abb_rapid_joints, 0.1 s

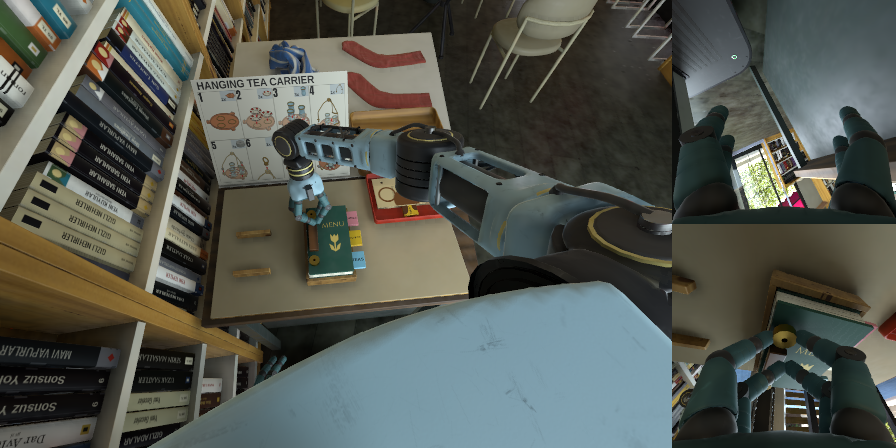R joints 59 16 -81 46 79 -86 124, 488 -156 879, -34 2 -94, -8 -100 1, 20, tips 18 -17 131, 19 19 131, -19 7 127, -19 -5 127. L joints -21 -1 4 52 -103 48 -86, 184 86 649, 24 -71 -66, 88 -12 46, 112, tips 19 66 131, 19 -66 131, -19 -66 131, -19 66 131. Torso joints 847. Base. Head -27 60. Camera 112 -30 1530, 44 -23 -87, -46 -89 0
T_ROB_R: MoveAbsJ [59.4,15.9,-80.9,45.6,79.4,-86.3,123.8], vmax, fine, tool0;
T_ROB_R: g_MoveTo 19.5;
T_ROB_R: Set_thumb [18.1,-17.2,130.7];
T_ROB_R: Set_index [18.6,18.5,130.8];
T_ROB_R: Set_middle [-18.6,7.1,127.3];
T_ROB_R: Set_ring [-18.6,-4.6,126.8];
T_ROB_L: MoveAbsJ [-21.3,-1.1,3.7,52.3,-102.9,48.5,-85.9], vmax, fine, tool0;
T_ROB_L: g_MoveTo 111.7;
T_ROB_L: Set_thumb [18.6,66.1,131.0];
T_ROB_L: Set_index [18.6,-66.1,131.0];
T_ROB_L: Set_middle [-18.6,-66.1,131.0];
T_ROB_L: Set_ring [-18.6,66.1,131.0];
Set_torso [846.8];
Set_base [0.0,0.0,0.0];
Set_head [-27.2,60.2];

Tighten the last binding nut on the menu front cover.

T_ROB_R: MoveAbsJ [56.6,21.4,-76.4,51.7,82.3,-81.7,148.2], vmax, fine, tool0;
T_ROB_R: g_MoveTo 4.6;
T_ROB_R: Set_thumb [18.4,-5.6,126.1];
T_ROB_R: Set_index [18.6,-1.2,122.9];
T_ROB_R: Set_middle [-18.6,-1.2,122.9];
T_ROB_R: Set_ring [-18.6,3.4,122.8];
T_ROB_L: MoveAbsJ [-21.3,-1.1,3.7,52.3,-102.9,48.5,-85.8], vmax, fine, tool0;
Set_base [0.0,0.1,0.0];
Set_head [-27.2,60.1];
